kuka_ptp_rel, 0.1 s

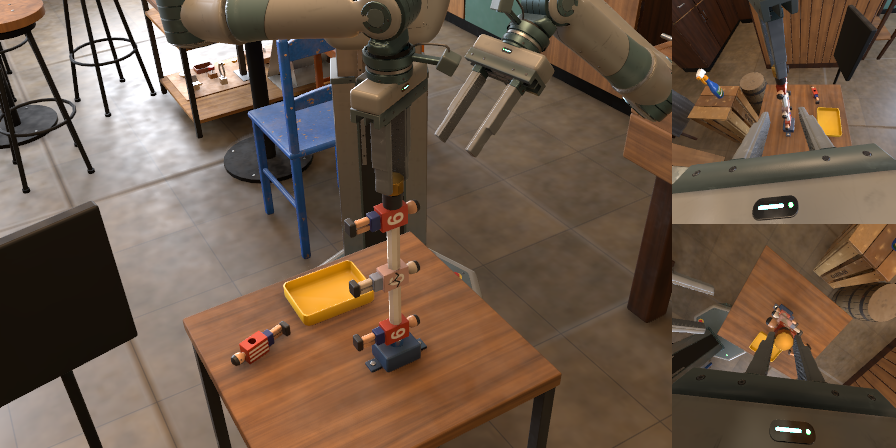R joints 96 13 -84 76 -87 98 9, 678 -15 376, 0 0 -100, 82 -58 0, 35. L joints 49 38 -33 131 -116 83 17, 587 95 381, 48 -60 -64, -78 -63 0, 54. Torso joints 766. Base. Camera 1607 -67 978, -81 -3 -59, 1 100 -6

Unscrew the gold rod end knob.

R: PTP_REL {A1 -0.11, A2 -0.03, A3 0.19, A4 -0.05, A5 -0.12, A6 0.15, A7 -11.59}
R: GRIP(0.0)
L: GRIP(53.5)
